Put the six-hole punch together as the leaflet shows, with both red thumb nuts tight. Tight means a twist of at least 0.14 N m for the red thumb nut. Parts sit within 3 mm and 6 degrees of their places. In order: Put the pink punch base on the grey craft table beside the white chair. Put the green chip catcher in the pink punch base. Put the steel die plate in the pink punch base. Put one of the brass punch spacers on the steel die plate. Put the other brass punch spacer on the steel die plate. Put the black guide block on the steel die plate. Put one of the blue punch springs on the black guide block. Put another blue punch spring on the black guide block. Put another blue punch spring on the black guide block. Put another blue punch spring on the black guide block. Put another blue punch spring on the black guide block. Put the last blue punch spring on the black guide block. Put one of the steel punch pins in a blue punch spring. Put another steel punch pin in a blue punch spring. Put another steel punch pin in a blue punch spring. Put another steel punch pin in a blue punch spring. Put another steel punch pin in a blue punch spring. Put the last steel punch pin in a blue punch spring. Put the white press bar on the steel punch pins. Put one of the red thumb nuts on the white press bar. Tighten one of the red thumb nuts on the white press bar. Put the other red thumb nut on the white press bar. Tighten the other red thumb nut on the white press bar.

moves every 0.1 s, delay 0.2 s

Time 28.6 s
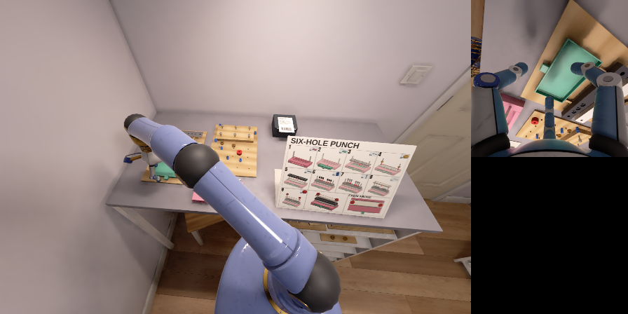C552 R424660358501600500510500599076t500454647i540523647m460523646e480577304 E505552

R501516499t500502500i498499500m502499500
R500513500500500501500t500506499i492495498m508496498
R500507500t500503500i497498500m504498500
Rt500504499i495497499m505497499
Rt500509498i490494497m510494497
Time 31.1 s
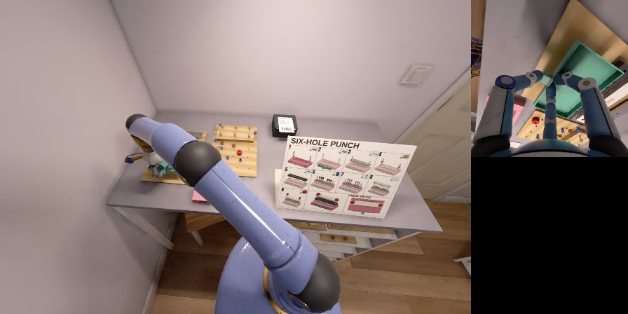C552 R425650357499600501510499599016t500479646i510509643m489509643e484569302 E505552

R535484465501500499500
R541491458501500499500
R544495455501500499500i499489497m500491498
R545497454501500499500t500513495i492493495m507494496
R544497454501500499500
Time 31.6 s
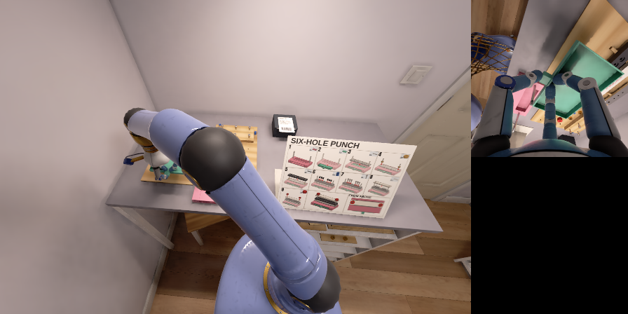C552 R441641341499600504510496599016t500478646i510508643m489508643e498546285 E505552

R545497454501500499500
R545497455501500498500
R544498455
R540502458500500499500
R534509464501500499500
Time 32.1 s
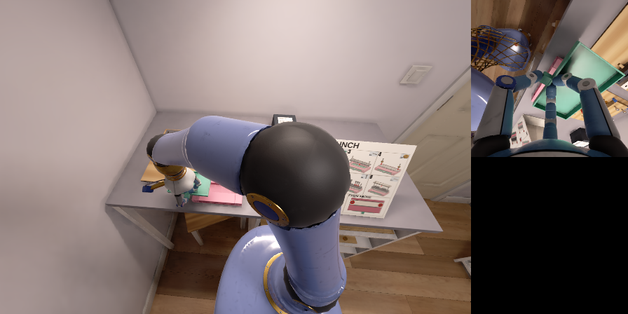C552 R464640316500600507510493599014t500479646i508509643m491509643e521532268 E505552

R526517474
R518524482i495492495m504493496
R512531488500500499500
R507538493
R503539497i496491496
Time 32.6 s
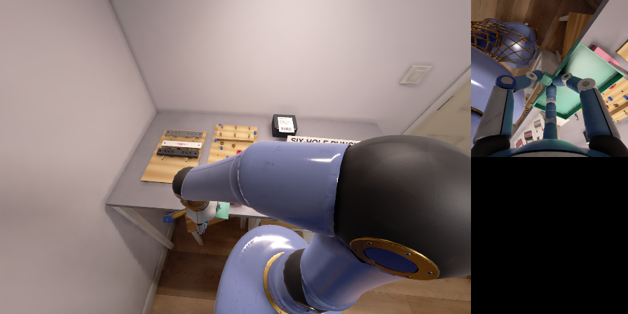C552 R479648301500600509510492599014t500479646i508509643m491509643e527531264 E505552

R501539499501500500500
R500532500
R500523500
R501513500
R501505500t500513494m503492497
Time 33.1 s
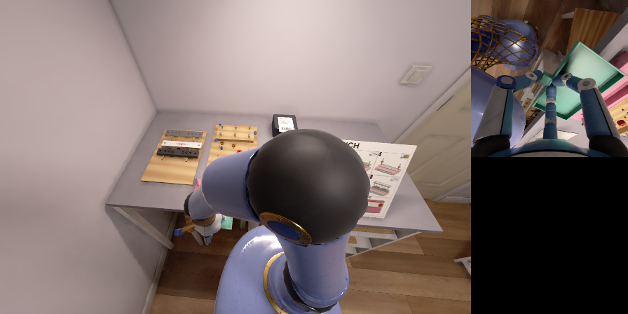C552 R480668300501600509509491599014t500479646i508509643m491509642e512535271 E505552

hold
hold
R500500501
R500502503501500500500i497490497
R500504504
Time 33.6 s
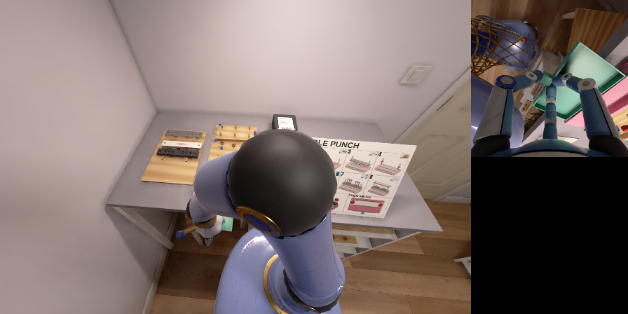C552 R480670300501600509509491599014t500479646i508509642m491509643e511536271 E505552

R500504504502500500500
R500503504t500512494i494493495m505494496
R501503504502499499500
R500503504
R500502504
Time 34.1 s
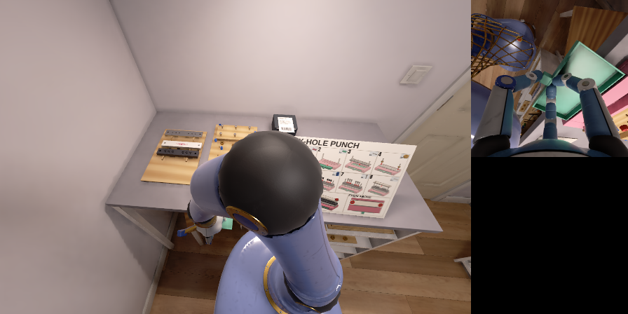C552 R480672302501599512509488599014t500479646i508509643m491509642e508537272 E505552

R501501505t500512495i496492497
R501500505
R500500504
R500500504
R501499504
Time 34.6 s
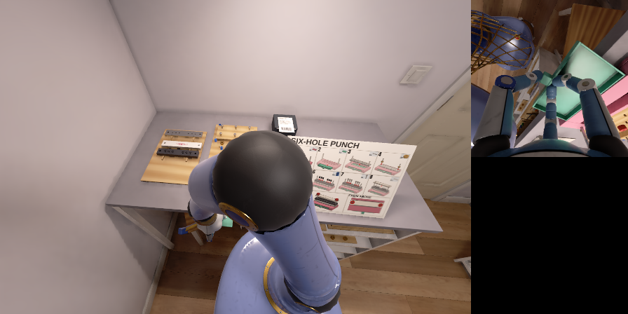C552 R480673304501599512508487599014t500479646i507509643m492509642e507538273 E505552

R500499499m503494497
Rm502495498
R500500499
Ri496493496m504494497
hold
